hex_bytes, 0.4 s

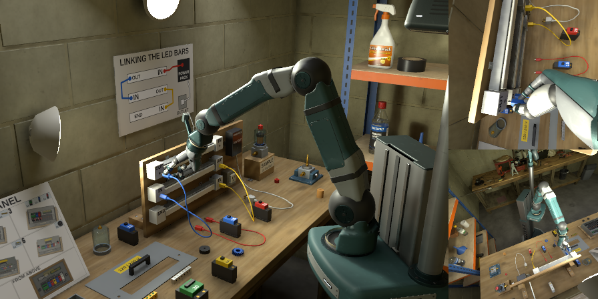R -170 585 1410, -84 54 -2, 47 75 47, 3, tips 16 34 125, 16 59 125, 7 45 63. Base. Camera 822, 0 33 94, 100 0 0

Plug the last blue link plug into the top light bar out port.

8567EA85C7EF7DB7F3FFF800800800800800800800800800800800800
